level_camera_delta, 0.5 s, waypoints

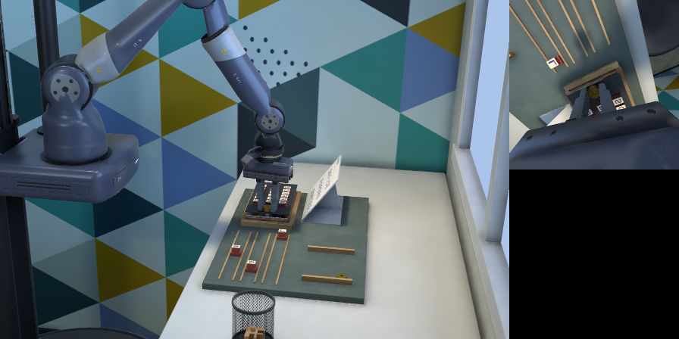R 42 721 1647, 0 100 0, -95 0 32, 21. Base. Camera 785, 1 36 93, 100 -2 0

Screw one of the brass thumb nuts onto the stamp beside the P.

R500501501500615500490 B500500500
